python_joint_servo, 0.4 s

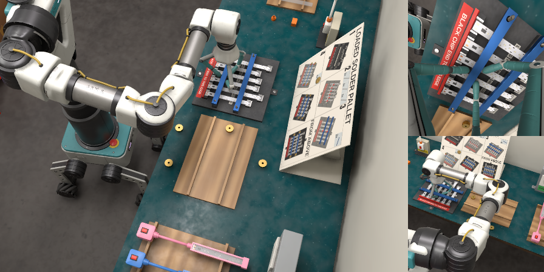R joints 85 15 -90 97 80 -89 92, 571 66 -2, 0 -1 -100, 99 -16 0, 32, tips 0 -23 167, 19 12 167, -19 11 167. Torso joints 283. Base. Camera 674 -793 1253, -10 45 -89, 99 15 -4
arm.servo_j([1.489, 0.258, -1.570, 1.693, 1.395, -1.557, 1.598])
arm.gripper.move(0.032)
arm.move_thumb(0.000, -0.023, 0.167)
arm.move_index(0.019, 0.012, 0.167)
arm.move_middle(-0.019, 0.011, 0.167)
torso.move(0.283)
base.move(0.000, 0.000, 0.000)

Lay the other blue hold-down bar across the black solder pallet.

arm.servo_j([1.489, 0.256, -1.570, 1.684, 1.396, -1.557, 1.592])
arm.gripper.move(0.034)
arm.move_thumb(0.000, -0.022, 0.167)
arm.move_index(0.020, 0.012, 0.167)
arm.move_middle(-0.020, 0.012, 0.167)
